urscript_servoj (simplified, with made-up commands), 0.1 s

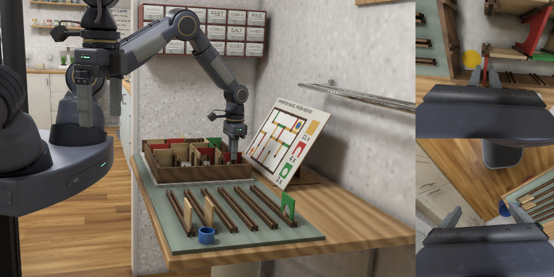R joints -14 -3 -4 118 -21 70 18, 321 -229 1124, 0 0 -100, 0 100 0, 110. L joints 20 49 -29 77 9 45 -15, 463 509 868, 0 0 -100, -47 88 0, 19. Torso joints 586. Base. Camera 676 -943 1265, -20 95 -22, 98 22 4
right: servoj([-0.2442, -0.0600, -0.0669, 2.0597, -0.3711, 1.2300, 0.3181])
right: rq_move(0)
left: servoj([0.3489, 0.8620, -0.5120, 1.3499, 0.1543, 0.7795, -0.2656])
left: rq_move(212)
set_torso([0.586])
set_base([0.000, 0.000, 0.0000])

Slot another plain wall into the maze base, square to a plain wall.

left: servoj([0.3269, 0.8231, -0.5220, 1.3597, 0.1401, 0.8119, -0.2626])
left: rq_move(193)
